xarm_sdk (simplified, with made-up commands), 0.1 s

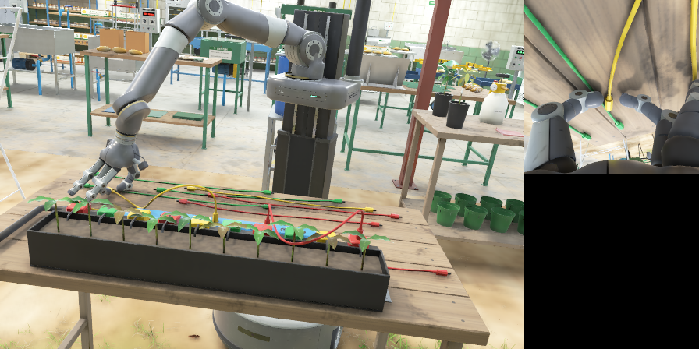R 635 -372 10, 4 -23 -97, 98 -17 8, 25, tips 0 -25 159, 30 124 157, 0 23 160, -30 125 157. Base. Camera 1640 534 572, -87 -36 -34, -41 91 9
arm.set_servo_cartesian([634.9, -372.1, 9.5, 175.2, 12.9, 79.2])
arm.set_gripper_position(139)
arm.move_thumb(0.0, -25.2, 158.6)
arm.move_index(30.3, 124.3, 157.2)
arm.move_middle(0.0, 23.1, 160.3)
arm.move_ring(-30.3, 124.6, 157.2)
base.move(0.0, 0.0, 0.0)

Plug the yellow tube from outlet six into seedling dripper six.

arm.set_servo_cartesian([635.1, -375.7, 6.4, 174.9, 12.9, 79.1])
arm.set_gripper_position(136)
arm.move_thumb(0.0, -24.9, 158.4)
arm.move_index(30.3, 124.6, 157.0)
arm.move_middle(0.0, 22.9, 160.1)
arm.move_ring(-30.3, 124.5, 157.3)
base.move(-0.2, 0.0, 0.0)
